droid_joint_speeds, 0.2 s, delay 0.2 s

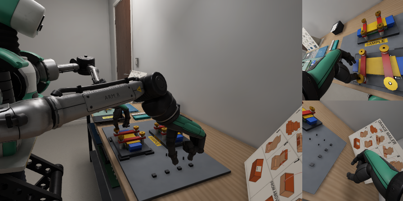R joints 98 93 -89 123 70 -59 35, 464 -360 147, 2 0 -100, 100 1 2, 17, tips 15 24 124, 15 69 126, 6 44 74, -10 40 66, -21 39 60. L joints 104 33 -106 126 58 -97 124, 416 77 86, -1 -1 -100, -86 -51 1, 31, tips 11 -24 124, 24 -69 126, 7 -70 126, -10 -40 66, -21 -39 60. Torso joints 251. Base. Camera 212 -714 400, 40 89 -23, 91 -41 1

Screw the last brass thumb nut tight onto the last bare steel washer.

[0.00, -0.01, 0.00, 0.01, -0.02, -0.01, 0.02, 0.82, 0.000, 0.000, 0.000, 0.000, 0.000, 0.000, 0.000, 0.000, 0.000, 0.000, 0.000, 0.000, 0.000, 0.000, 0.000, -0.03, -0.12, 0.03, 0.14, 0.04, -0.13, 0.23, 0.72, 0.009, 0.005, 0.003, 0.000, 0.000, 0.000, 0.000, 0.000, 0.000, 0.000, 0.000, 0.000, 0.000, 0.000, 0.000, 0.002, 0.000, 0.000, 0.00]
